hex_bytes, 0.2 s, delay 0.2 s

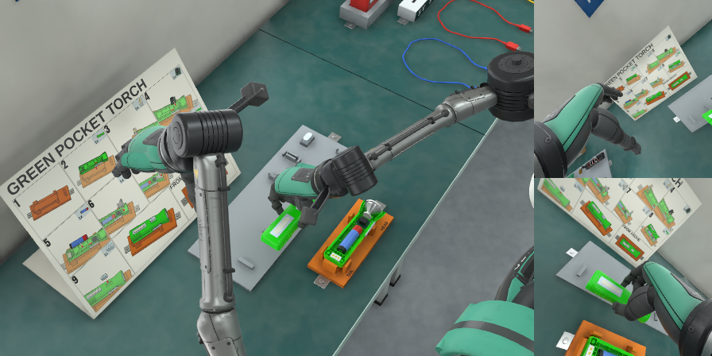R 50 1071 756, 0 100 0, -81 -1 59, 20, tips 15 23 124, 15 70 125, 6 45 62, -10 43 56, -22 42 51. L -131 782 607, 0 100 0, 75 0 -66, 96, tips 15 12 123, 21 -106 124, 4 -106 125, -12 -107 122, -28 -104 102. Camera 1157, 0 79 62, 100 -1 0

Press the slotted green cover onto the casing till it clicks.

6F6658802800800800F42800800800800800800800800800800800800800800800800800800800800800000800800800800800800800800800800800800800800800
